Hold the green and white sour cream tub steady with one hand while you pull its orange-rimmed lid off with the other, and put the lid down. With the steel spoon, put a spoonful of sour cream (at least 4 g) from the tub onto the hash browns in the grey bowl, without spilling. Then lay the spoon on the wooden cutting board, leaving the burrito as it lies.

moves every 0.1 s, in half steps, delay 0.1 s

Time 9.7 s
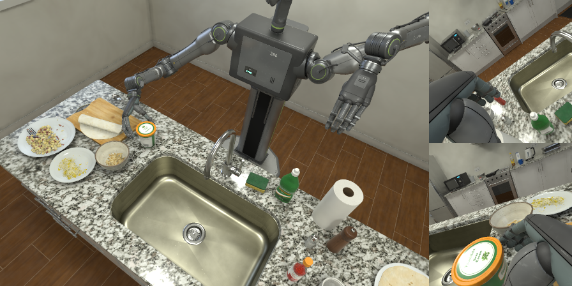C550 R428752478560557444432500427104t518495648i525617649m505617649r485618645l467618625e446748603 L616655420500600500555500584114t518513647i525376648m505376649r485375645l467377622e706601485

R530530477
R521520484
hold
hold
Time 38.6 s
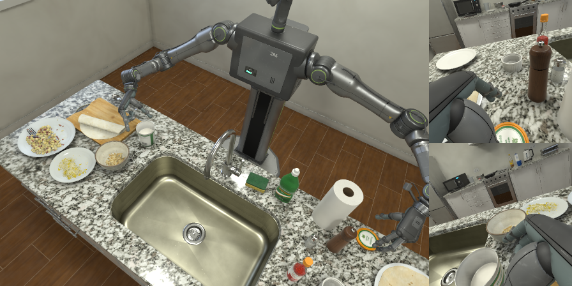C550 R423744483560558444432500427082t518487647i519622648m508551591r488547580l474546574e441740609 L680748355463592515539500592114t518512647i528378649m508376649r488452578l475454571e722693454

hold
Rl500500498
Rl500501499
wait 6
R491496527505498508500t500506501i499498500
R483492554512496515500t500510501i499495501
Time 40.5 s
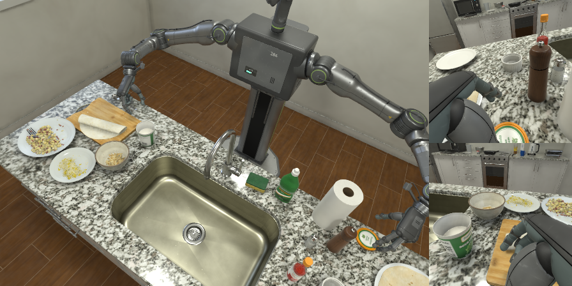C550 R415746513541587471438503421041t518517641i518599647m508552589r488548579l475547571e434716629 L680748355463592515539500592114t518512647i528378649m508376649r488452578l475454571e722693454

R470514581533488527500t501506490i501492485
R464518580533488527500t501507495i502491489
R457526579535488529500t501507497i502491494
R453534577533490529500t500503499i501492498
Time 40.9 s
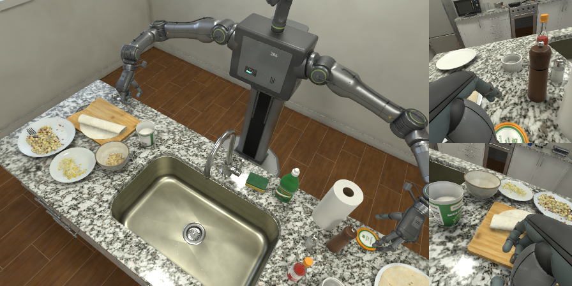C550 R409750527527596491443509418026t520526628i519587630m508552589r488548579l475547571e433706635 L680748355463592515539500592114t518512647i528378649m508376649r488452578l475454571e722693454

R453548573531492527500t500504500i500497500
R456560565529494525500t500501501
R468566545520496518500t500501499i501495499m500500498r500500498l500500499
R482562524t500499500i500498500m500499500r500500499
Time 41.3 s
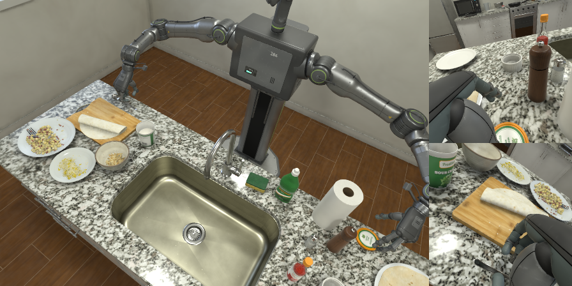C550 R400758540512599510445515418020t520530628i520582630m508552589r488548579l475547571e434705638 L680748355463592515539500592114t518512647i528378649m508376649r488452578l475454571e722693454

R495542511t500502500
R500522504t501505499i501496499m500500499
R500506502500500502500t500501500i500501500m499500500r500500501
Rt501501500i500501500
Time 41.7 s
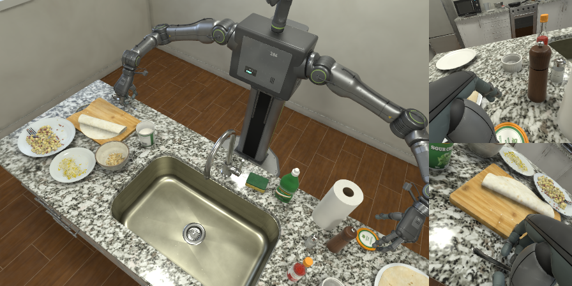C550 R399765542509599513445516418015t520532627i521578629m508552588r488548578l474547570e437712637 L680748355463592515539500592114t518512647i528378649m508376649r488452578l475454571e722693454

R500498502t500499501m500500501
hold
R500506502
R500524502500498500500
R502534500
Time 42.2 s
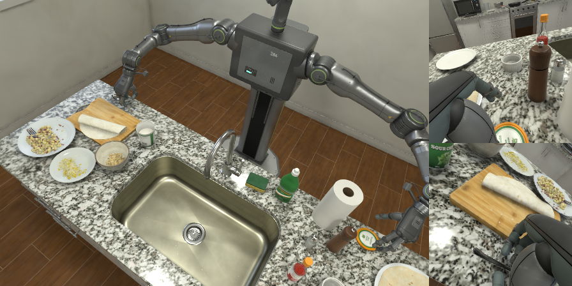C550 R399766542509599513445515418016t520532628i521580629m508552588r488547579l474547571e437713637 L680748355463592515539500592114t518512647i528378649m508376649r488452578l475454571e722693454

R502536500500498500500
R502526500
R500514502
hold
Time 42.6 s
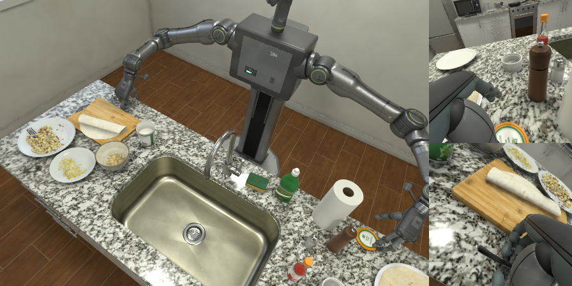C550 R399771541509599513446516418017t520532628i521580629m508552588r488547579l474547571e439719636 L680748355463592515539500592114t518512647i528378649m508376649r488452578l475454571e722693454

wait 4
R500500502
hold
R498502502
Ri499500501
hold
hold
hold
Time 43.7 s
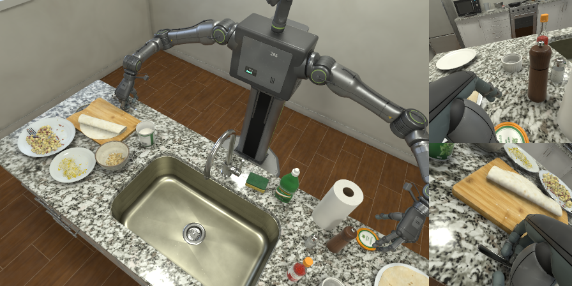C550 R399772541508599513446515417016t520532628i520579630m508552588r488547579l474547571e439720636 L680748355463592515539500592114t518512647i528378649m508376649r488452578l475454571e722693454

Ri499501501
R500500504i499502501
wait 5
R498502502
hold
hold
Rt500504500i500497500
Rt500505500i500495500
Ri501495500
Ri500495500
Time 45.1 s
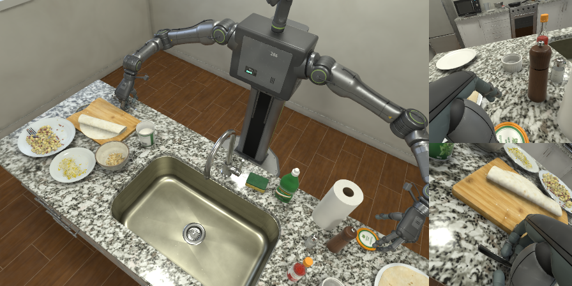C550 R399772541508599513446515417012t520534628i521577630m508552588r488547579l474547571e439720636 L680748355463592515539500592114t518512647i528378649m508376649r488452578l475454571e722693454

Ri500495500
Rt500502499i500495500
Rt500502500i500495500
Rt500503500i500495500
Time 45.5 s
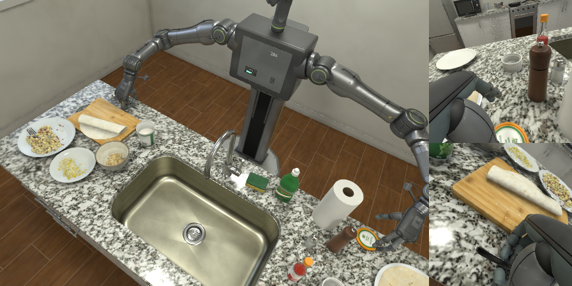C550 R399772541508599513446515418007t520537628i521571630m508552588r488547579l474547571e439720636 L680748355463592515539500592114t518512647i528378649m508376649r488452578l475454571e722693454

Rt500503500i500495500
Rt500504500i500495500
Rt500504500i500495500
Rt500504500i500495500
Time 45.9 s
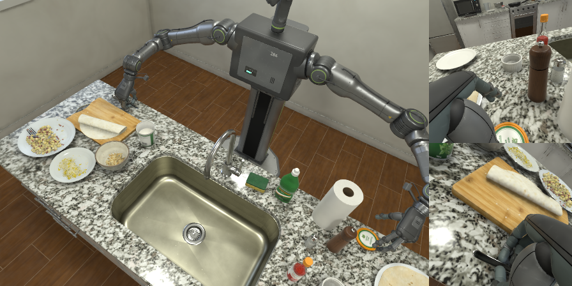C550 R399772541508599513446515418000t520541628i522566630m508552588r488547579l474547571e439720636 L680748355463592515539500592114t518512647i528378649m508376649r488452578l475454571e722693454

Rt501504498i501496498
Rt502514492i503488491m500500497r500501497l501500498
Rt504523486i505480485m500500496r500500496l501501497
Rt504526483i505479485m500500496
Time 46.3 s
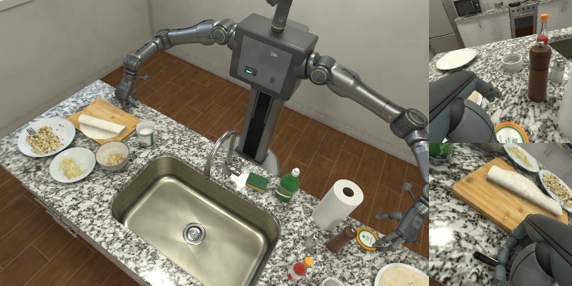C550 R399772541508599513446516417000t520542629i522563629m508552588r488548578l474547570e439720636 L680748355463592515539500592114t518512647i528378649m508376649r488452578l475454571e722693454

Rt503526482m500500496r500500497l501501497
R500504502t503526481i503485492m500500496r500500497l501501497
R500502502m500500496r500500497
Rt502524483i503484490m500500496r500501497l500500497
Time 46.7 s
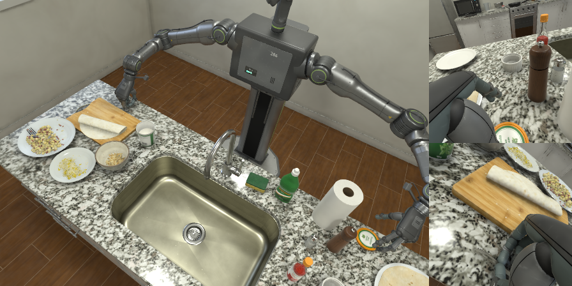C550 R399772541508599513446516418000t522544628i523559626m508552582r488548573l475548566e439720636 L680748355463592515539500592114t518512647i528378649m508376649r488452578l475454571e722693454

Rm500500496r500501497l500500497
hold
Rm500501497r500501497l500501498
hold
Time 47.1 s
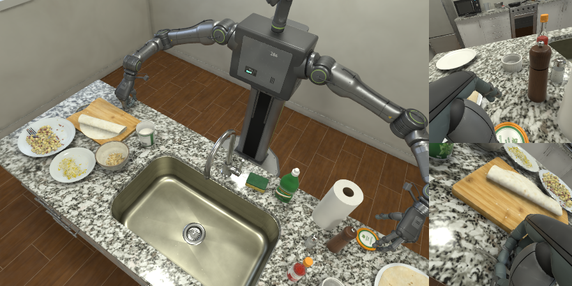C550 R399772541508599513446516418000t522545628i523560627m508552577r488549570l475548563e439720636 L680748355463592515539500592114t518512647i528378649m508376649r488452578l475454571e722693454

hold
R500500502502498504500t502520486i503487492m500501499r499501498l500501499
R502500502507498509500t501516489i502491495m500501498l500501498
R502500502514498521500t501511492i501495498r500501498
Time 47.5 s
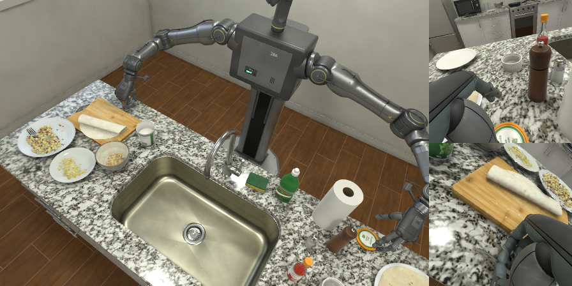C550 R399772541508599513446516418000t522545628i523560627m508553575r488549568l474550561e439720635 L680748355463592515539500592114t518512647i528378649m508376649r488452578l475454571e722693454

R502500502519500530500t500508494i500498500r500502499
R502498502524500538500t500506495i500499501
R502498500524500540500t499505497i499500502m500500501l500500501
R502496500526500540500t500503498i500499500
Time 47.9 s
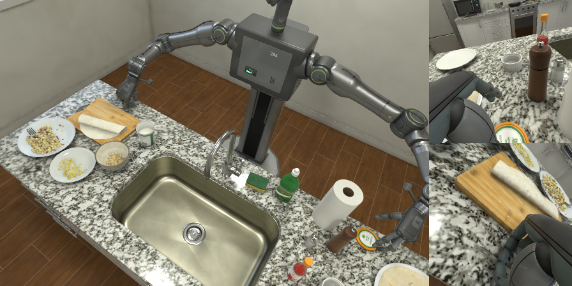C550 R398772542493597523444515419000t522545626i523561628m508554573r488551566l474550560e441726632 L680748355463592515539500592114t518512647i528378649m508376649r488452578l475454571e722693454

R504496500526500538500t500505499i500497500
R502498500519500528500t500504499
Ri500497500
Rl501499500
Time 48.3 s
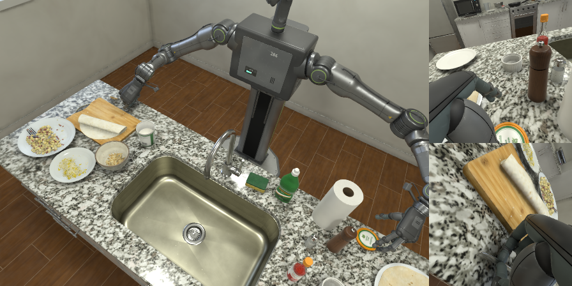C550 R398772542473589536441514421000t520546627i522562630m508554574r488552566l473550560e446739624 L680748355463592515539500592114t518512647i528378649m508376649r488452578l475454571e722693454

R500500504t501503498
Rm500500501r500500501
Ri501497498l501500501
Rt501503499
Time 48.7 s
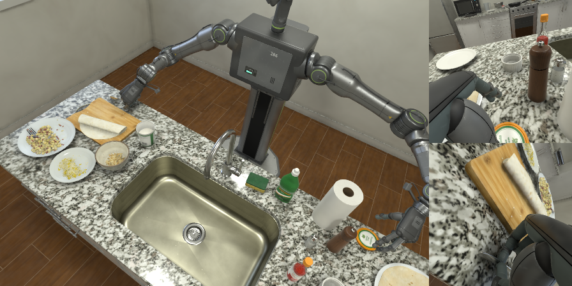C550 R398771542471588537440514421000t520545627i522562630m508554574r488551566l474550560e446740623 L680748355463592515539500592114t518512647i528378649m508376649r488452578l475454571e722693454

Rm500500501
Ri500498499r500499500
R498502502
hold
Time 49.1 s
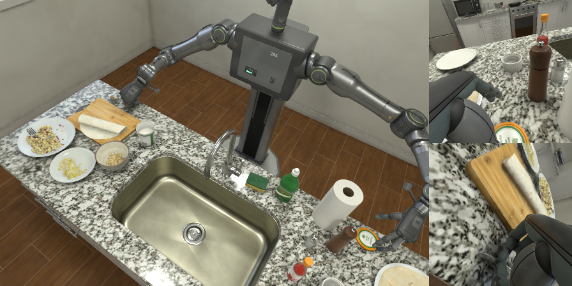C550 R398771542471588538440514421000t520545627i523562630m508554576r488551567l474550561e446740623 L680748355463592515539500592114t518512647i528378649m508376649r488452578l475454571e722693454

hold
R498500504t501505498i501496498m500499502r500500501l500499501
R496500504t502512494i502488493m500499503r500499502l501499502
Rt503521487i504481486m500499502
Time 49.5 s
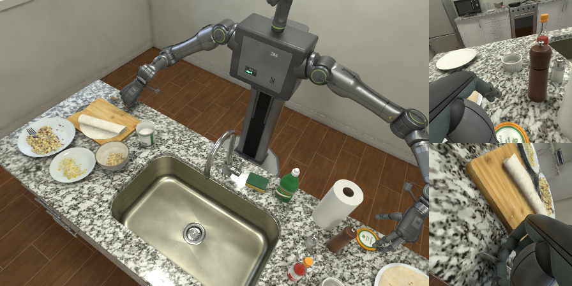C550 R398771542471588537440514421000t521546627i523562630m508553577r488550568l474549562e447741623 L680748355463592515539500592114t518512647i528378649m508376649r488452578l475454571e722693454

R498500502t504523485i504478483m500500499r500500499l501500500
Rt504524485i504477483m500501498r499501498l500501499
Rm500501497l500501498
hold
